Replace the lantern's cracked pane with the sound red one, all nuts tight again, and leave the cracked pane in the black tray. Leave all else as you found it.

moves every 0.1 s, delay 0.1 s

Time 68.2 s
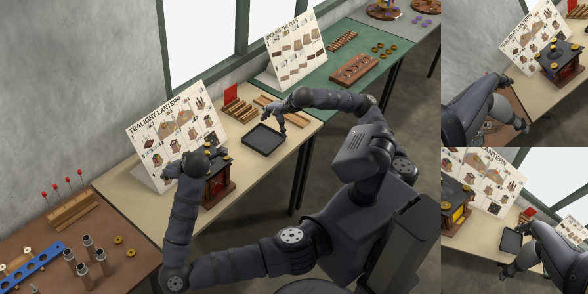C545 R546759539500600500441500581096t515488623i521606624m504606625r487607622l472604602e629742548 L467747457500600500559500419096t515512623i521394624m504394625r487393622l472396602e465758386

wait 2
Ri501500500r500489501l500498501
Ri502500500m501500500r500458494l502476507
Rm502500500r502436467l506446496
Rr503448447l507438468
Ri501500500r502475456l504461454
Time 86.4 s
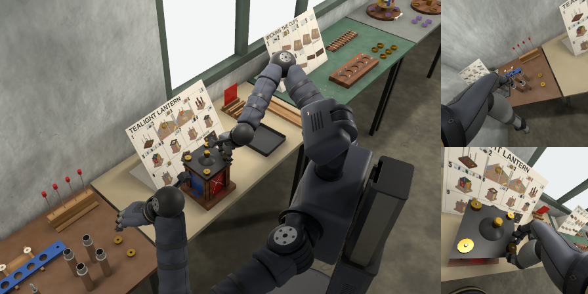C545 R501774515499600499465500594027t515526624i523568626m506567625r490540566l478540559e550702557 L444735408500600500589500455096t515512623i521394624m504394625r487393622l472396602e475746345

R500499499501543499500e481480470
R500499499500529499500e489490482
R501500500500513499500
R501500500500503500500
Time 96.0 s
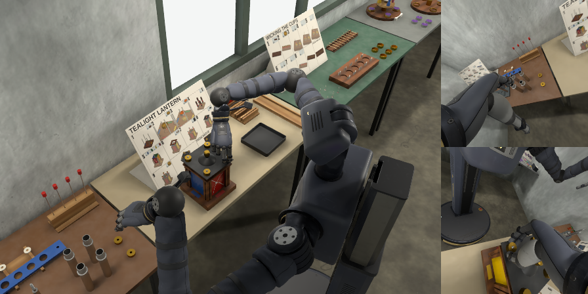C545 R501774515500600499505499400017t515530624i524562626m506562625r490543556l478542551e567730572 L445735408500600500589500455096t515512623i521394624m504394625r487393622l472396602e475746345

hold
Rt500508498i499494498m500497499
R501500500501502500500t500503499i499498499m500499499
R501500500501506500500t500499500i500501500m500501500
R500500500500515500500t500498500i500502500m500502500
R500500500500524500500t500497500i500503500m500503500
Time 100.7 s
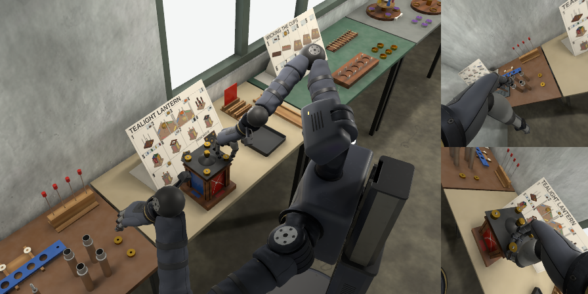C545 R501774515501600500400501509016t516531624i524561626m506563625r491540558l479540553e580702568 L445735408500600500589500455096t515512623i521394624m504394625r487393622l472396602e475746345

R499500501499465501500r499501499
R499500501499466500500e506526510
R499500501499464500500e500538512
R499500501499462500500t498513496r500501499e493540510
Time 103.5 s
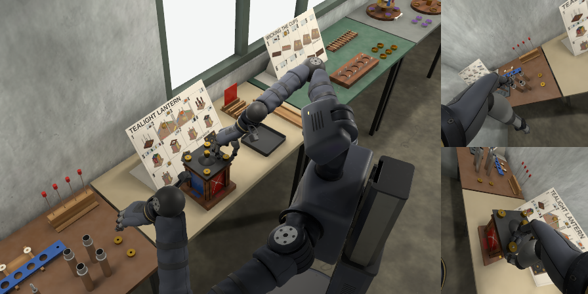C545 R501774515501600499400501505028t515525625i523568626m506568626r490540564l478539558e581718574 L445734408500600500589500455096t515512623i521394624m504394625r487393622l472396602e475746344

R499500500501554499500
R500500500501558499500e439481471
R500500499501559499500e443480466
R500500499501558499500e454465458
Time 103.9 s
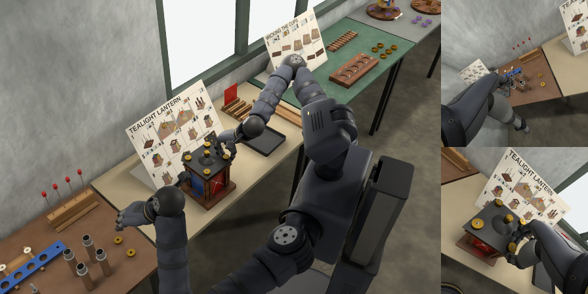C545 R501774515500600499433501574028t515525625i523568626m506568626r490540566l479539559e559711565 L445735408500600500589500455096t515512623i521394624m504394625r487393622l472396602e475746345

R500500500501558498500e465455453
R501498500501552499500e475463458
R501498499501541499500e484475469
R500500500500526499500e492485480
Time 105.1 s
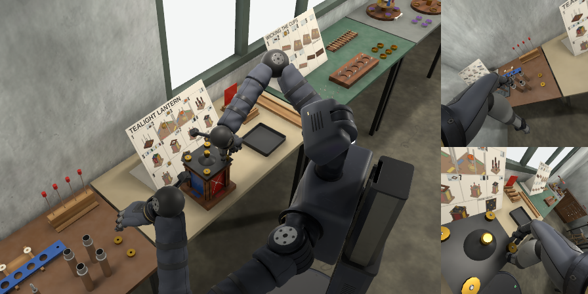C545 R501774515500600500531500595023t516528625i523565626m506566626r490540566l479539560e542692543 L444735408500600500589500455096t515512623i521394624m504394625r487393622l472396602e475746345

R500500500500497500500t499500500m500494500
R500500500500496500500t500502499i500497499m500498499
R500500500500494500500t500508498i500495498m500497498r500500499l500500499
R500500500500486500500t501513496i499494497m500496497r500500497l500500497
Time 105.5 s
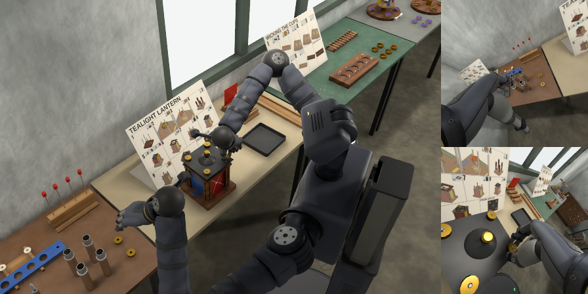C545 R501774515500600500526500596019t515528625i524562626m506562626r490540566l479539560e542692543 L445735408500600500589500455096t515512623i521394624m504394625r487393622l472396602e475746345

R500500500500476500500t501515496i499493498m500494498
R500499500499462500500m500494498r500500497e519496515
R500499501499449500500r500500497l501501497
R500500501500443501500m500494497e540504531
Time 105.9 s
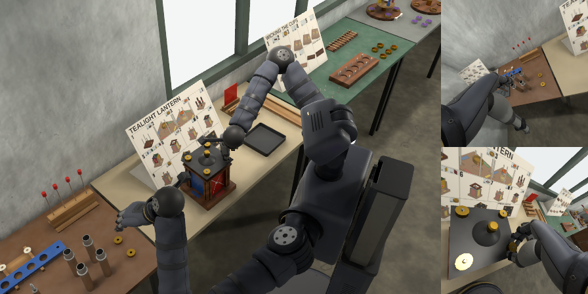C545 R501774515501600499482501598016t516530624i524562626m506562626r490540563l479539557e546691547 L444735408500600500589500455096t515512623i521394624m504394625r487393622l472396602e475746345

R500500500500442501500r500500497
R500499500500443500500t500513496r500500497l500500498e553517536
R501500500500445500500
R501500500500450501500r499501497l500500498e549523526
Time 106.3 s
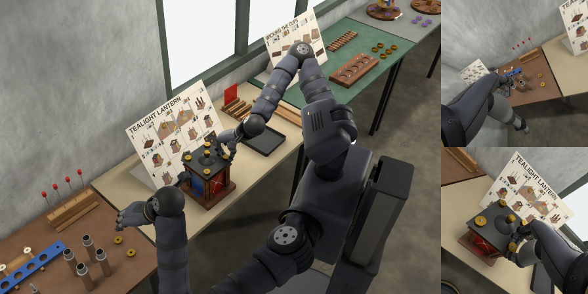C545 R501774515501600500419501559016t516530624i524561626m506561625r491540560l479540554e566695561 L445735408500600500589500455096t515512623i521394624m504394625r487393622l472396602e475746345

R500500500499455501500
R500499500499458500500
R500499500500461500500r500501499l500501499
R500500500500464500500
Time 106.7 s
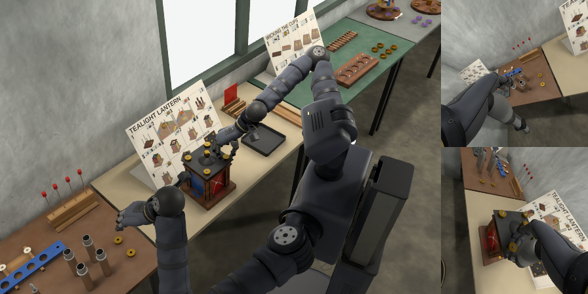C545 R501774515500600500401500486016t516531624i524562626m506562625r490541557l479540552e583704570 L445735408500600500589500455096t515512623i521394624m504394625r487393622l472396602e475746345

R500499500500465500500e505522508
R500499500500463500500r500502499l500501499e499535511
R500500500499461501500e492539509
R500500500499460501500e486536506
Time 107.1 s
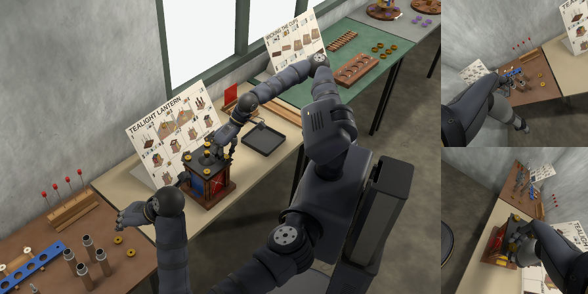C545 R501774515501600500418501443016t516530624i524561626m506562625r490542556l478541551e585714573 L445735408500600500589500455096t515512623i521394624m504394625r487393622l472396602e475746345

R500499500500454500500e474534502
R500500500501448500500
R500500500500453500500
R500499500500464500500
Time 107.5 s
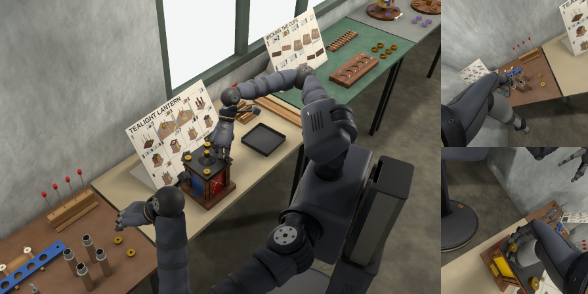C545 R501774515500600500471500404016t516531624i524562626m506562625r490543556l478542551e575728574 L445735408500600500589500455096t515512623i521394624m504394625r487393622l472396602e475746345

R500499500500479500500
R500499500500492500500
hold
hold
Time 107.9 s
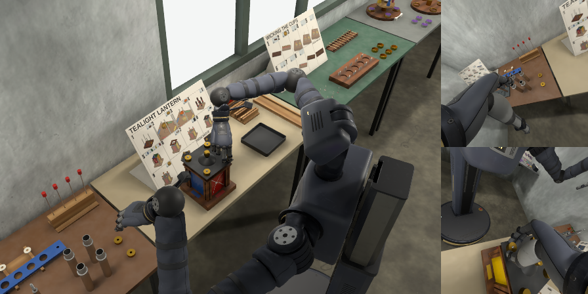C545 R501774515500600499506499400016t516531624i524562626m506562625r490543556l478542551e567730572 L444735408500600500589500455096t515512623i521394624m504394625r487393622l472396602e475746345

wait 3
Ri498492498
hold
hold
R500499500500503500500t499508498i499495498m500497499
R500499500500507500500t500501500i500499500m500499500
R500499500500516500500t500499500i500501500m500501500
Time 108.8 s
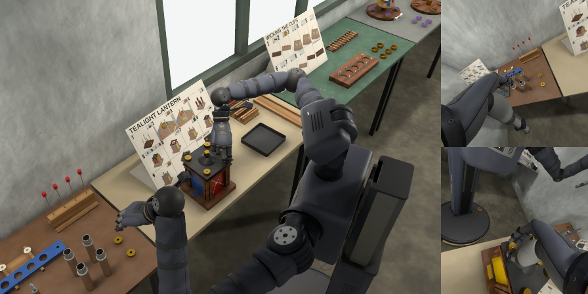C545 R501774515501600499502499400017t516530624i524562626m506562625r490543556l478542551e567730572 L444735408500600500589500455096t515512623i521394624m504394625r487393622l472396602e475746345

R500499500501527500500t501498500i500503500m500502500
R500500500501539500500t500497500i500504500m500504500e532492507
R501500500500548500500t501497500i500503500m500504500e535486505
R501499500500547501500t500497500
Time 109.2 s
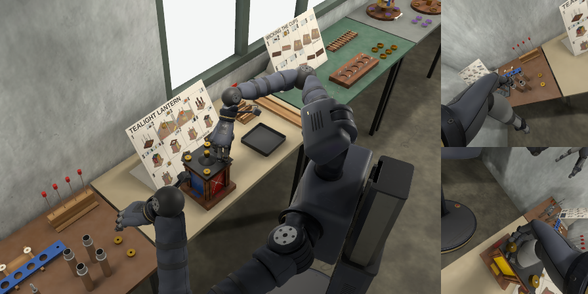C545 R501774515501600501466501406022t516528624i524565626m506564626r490543556l478542550e576728574 L444735408500600500589500455096t515512623i521394624m504394625r487393622l472396602e475746345

R501499500500543501500t500499500i500503500r500498504l500499503
R500500499500541500500t499500500i500502499e513488500
R500500499500540500500r500498507l501498506
R500500500500540500500l500499503e496486497
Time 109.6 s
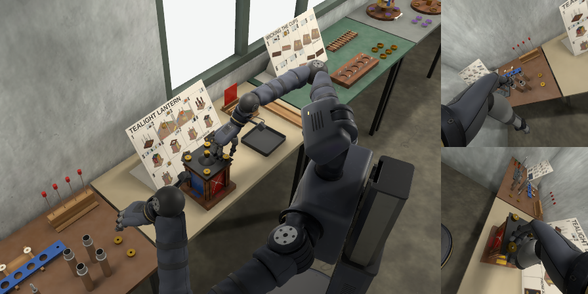C545 R501774515501600500415501447027t516526624i524568626m506567626r490541559l478541553e586723575 L445735408500600500589500455096t515512623i521394624m504394625r487393622l472396602e475746344

R500500500500541500500
R500500500500543500500i500499500r500500502l500500502e477484494
R499500500500545500500r500500502
R499500500500549500500m501501500r500500502
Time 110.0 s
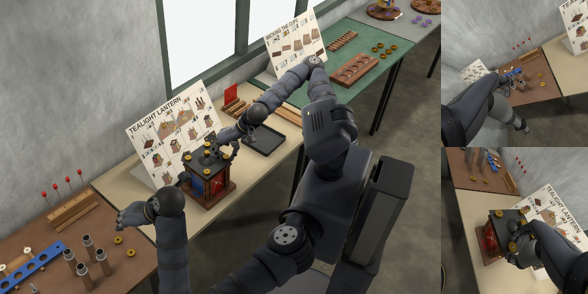C545 R501774515500600499401500513027t515526624i524568625m506567626r490541564l478540557e581717573 L445735408500600500589500455096t515512623i521394624m504394625r487393622l472396602e475746345

R500500499500554499500r500500502l500500502e443480477
R500500499501558499500
R499499500501559499500e443480466
R500500499501558499500l501499501e453467458
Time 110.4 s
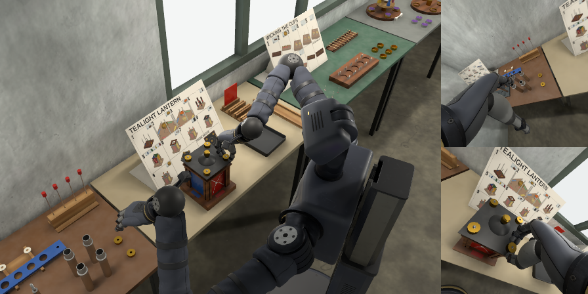C545 R501774515499600499441501581027t515526624i524568625m507568626r490541566l478540559e559710565 L445735408500600500589500455096t515512623i521394624m504394625r487393622l472396602e475746345

R501500500501558498500e464458453
R501499500501552498500e475464458
R500499499500541499500e484478470
R500500500500526499500e491488482
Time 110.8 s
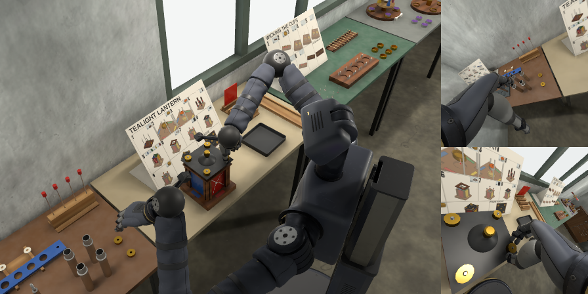C545 R501774515500600500516500599027t515526624i524568625m507568626r490541566l479539560e544695548 L444735408500600500589500455096t515512623i521394624m504394625r487393622l472396602e475746345

R501500501500511499500
hold
hold
R500500499
hold
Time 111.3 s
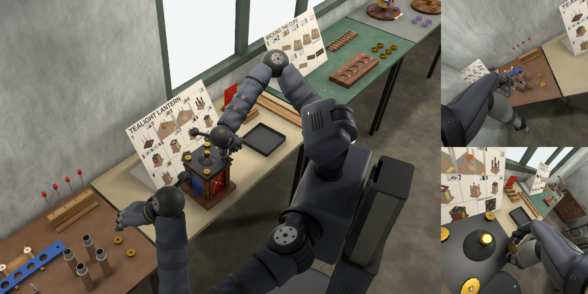C545 R501774515500600500532500595027t515526624i524568625m507568626r490541566l479539560e542692543 L445735408500600500589500455096t515512623i521394624m504394625r487393622l472396602e475746345

hold
R500501500
hold
hold
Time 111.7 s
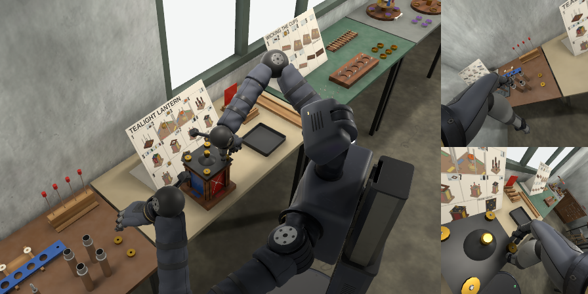C545 R501774515501600500531500595027t515526624i524568625m507568626r490541566l479539560e541692543 L445735408500600500589500455096t515512623i521394624m504394625r487393622l472396602e475746345

hold
Rt500505500i500495500m500494500
R500500500500499501500
R500500500500498501500t500505500i500495500m500494500
R500499500500498500500t500499500i499495500m500494500
R500500500500496500500t500502499i499499500m500498499
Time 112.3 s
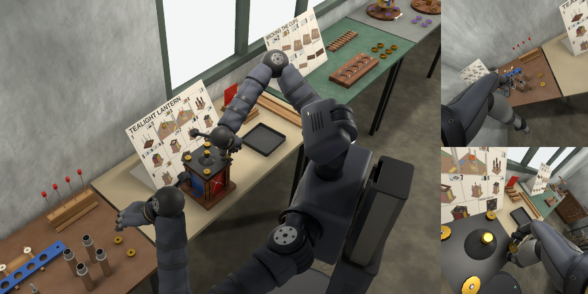C545 R501774515500600500530500595020t515529625i524563625m507563626r490541566l479539560e541692543 L445735408500600500589500455096t515512623i521394624m504394625r487393622l472396602e475746345

R500500500500493500500t500507498i499497499m499497498r500500499l500500499
R500500500500486500500t501513496i499496498m499496497r500500497l500500497
R500500500500477500500t501515496i499494498m499494497l501500497
R500499500500462500500r500500497
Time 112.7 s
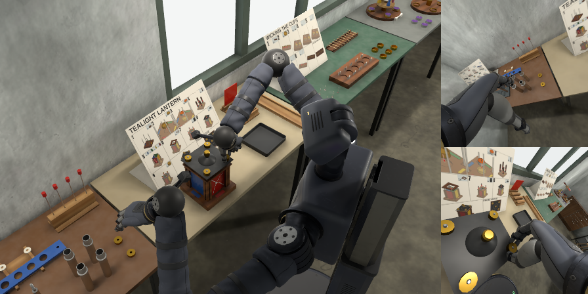C545 R501774515500600500518500598018t515529624i524563625m506562625r490540565l479539559e543692544 L444735408500600500589500455096t515512623i521394624m504394625r487393622l472396602e475746345

R500499501500449500500t500512497r500500497l501501497e530498523
R500499501499443500500
R500499500499442500500r500500497e548510535
R500499500500443501500r500500497l500500498
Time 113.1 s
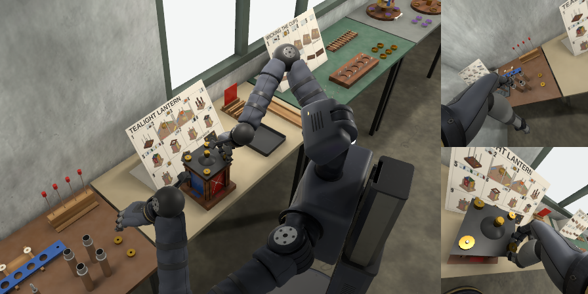C545 R501774515501600500461500592017t516530624i523562625m506561625r490540562l479539555e554693554 L445735408500600500589500455096t515512623i521394624m504394625r487393622l472396602e475746345

R500499500500445501500e554522533
R500500501500450501500r499501497l500500498e550519525
R500499500499455501500e541514516
R500499500499458500500
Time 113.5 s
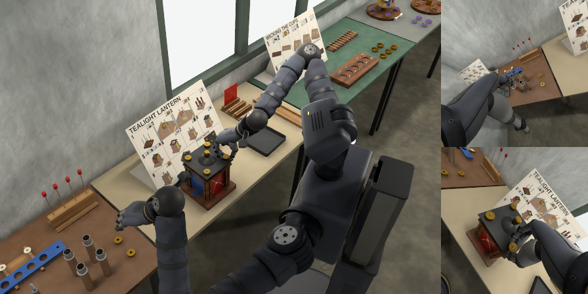C545 R501774515501600500403500525017t516530624i524562625m506561625r490540558l479540553e576700567 L445734408500600500589500455096t515512623i521394624m504394625r487393622l472396602e475746345

R500499501499462500500t498512496r500501499l500501499
R499499500499465501500e513519508
R499499500500466501500e506529510
R499499500500464500500r500501499l500501499e499536511
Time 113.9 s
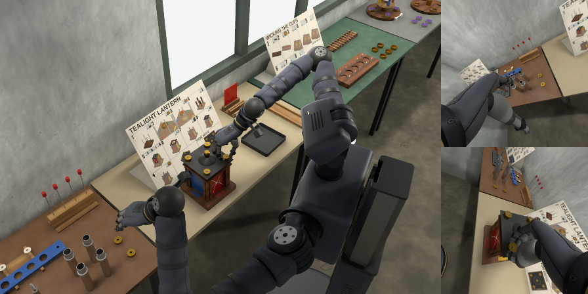C545 R501774515500600500405500468017t515530624i524562625m506561625r490542557l479541552e586707571 L445735408500600500589500455096t515512623i521394624m504394625r487393622l472396602e475746344

R499499501500462500500e492538509
R499499501499461500500e485537506
R499500500499455499500e475536503
R500500500500448499500
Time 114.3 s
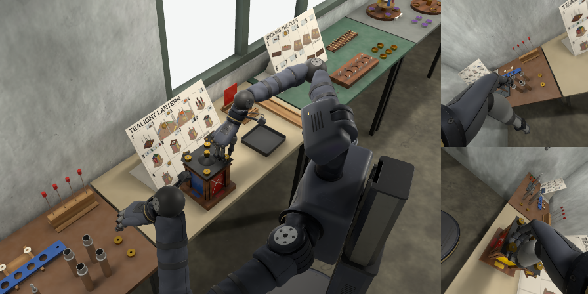C545 R501774515500600500436500423017t515530624i524563625m506561625r490542556l478542551e583722575 L445734408500600500589500455096t515512623i521394624m504394625r487393622l472396602e475746345

R500499500499451500500
R499499499499462500500
R500499499500477499500
Rt498511497i499493497m501495498
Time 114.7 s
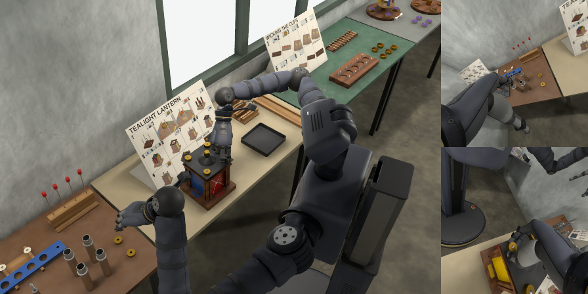C545 R501774515499600499498499400017t515531624i524563625m506562625r490542556l478542551e569730573 L444735408500600500589500455096t515512623i521394624m504394625r487393622l472396602e475746345

R500499499500498499500t498510498i499493498m501495499
Rt497507498i499495498m501497499
R500499500t498507498i499496499m500497499
R500500500500502500500t499503499i500498499m500499499
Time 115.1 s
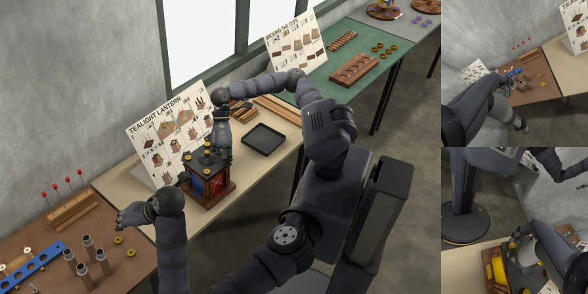C545 R501774515500600499506499400017t514530624i524562625m507562625r490542556l478542551e567730572 L445735408500600500589500455096t515512623i521394624m504394625r487393622l472396602e475746345

R500500500500505500500t501500500i500501500m500500499
R500499500500514500500t501499500i500502500m500502500
R500499500500524500500t501497500i500503500m500503500
R501500500500535500500i500503500e528494506
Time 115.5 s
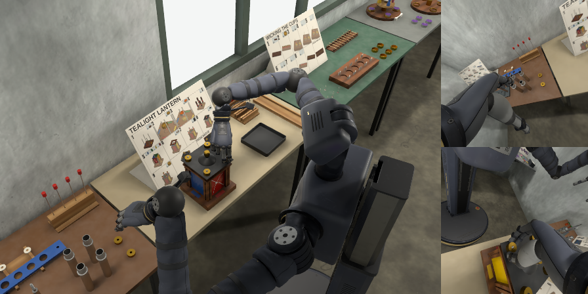C545 R501774515500600500500500400019t514529624i524564625m507563625r490542556l478542551e569730573 L444735408500600500589500455096t515512623i521394624m504394625r487393622l472396602e475746345

R501500500501545500500i500502500
R501500500500548500500m500503500r500499502l500499501e531485503
R500500499499545500500i500501500r500499504l500499503
R500499499500541500500l501498506
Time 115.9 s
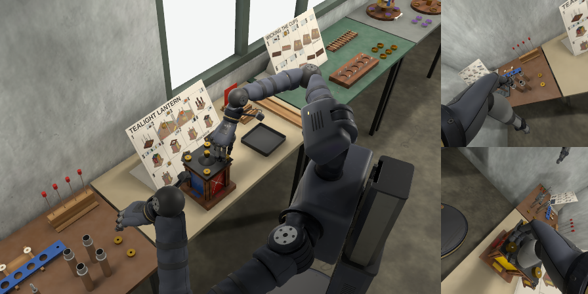C545 R501774515500600500439501421025t515526624i524567625m507566625r490542556l478541551e582726575 L445735408500600500589500455096t515512623i521394624m504394625r487393622l472396602e475746344

R500500500500540500500r500499506
R500500500500540500500r500499505l500499502e499488498
R500499500500541500500r500499505l500500502e490484496
R500499499500542500500r500500502
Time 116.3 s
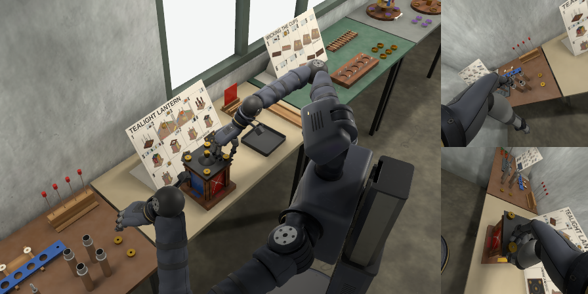C545 R501774515501600500405501469026t515526624i524567625m507568625r490541563l479539556e585721575 L445735408500600500589500455096t515512623i521394624m504394625r487393622l472396602e475746344

R499500500500545500500r500500502l501499502
R499500500501548500500l500500502e457481488
R499500500501553500500l500500502
R499500499501557499500e439479473
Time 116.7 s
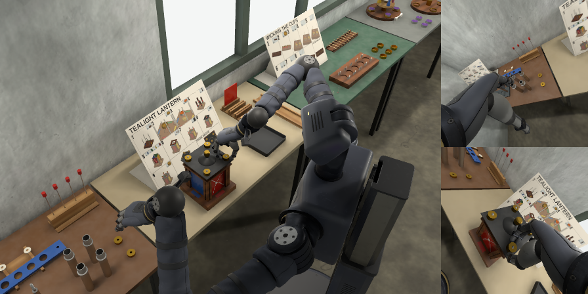C545 R501774515500600499406500534026t515526624i524567625m507568625r490540566l479539558e573715571 L445735408500600500589500455096t515512623i521394624m504394625r487393622l472396602e475746345

R500500499500558499500
R500500499501558499500e451471461
R501501500501558498500e462455453
R501499500501555499500e473456454
